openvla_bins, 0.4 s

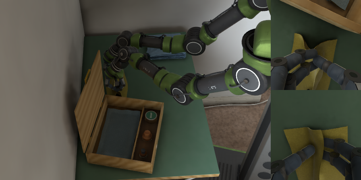R -117 -91 1866, 2 67 75, 99 -9 6, 8, tips 0 -10 143, 12 18 145, -12 11 145. L -98 -7 1737, 2 66 75, -99 10 -6, 0, tips 0 4 141, 12 -6 143, -12 0 147. Base. Camera 1349, -1 -66 -75

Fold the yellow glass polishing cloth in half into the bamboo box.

128 126 126 128 128 128 13 128 131 127 128 126 127 128 125 128 128 128 128 128 128 128 0 128 128 128 128 128 128 128 128 128 128 128 128
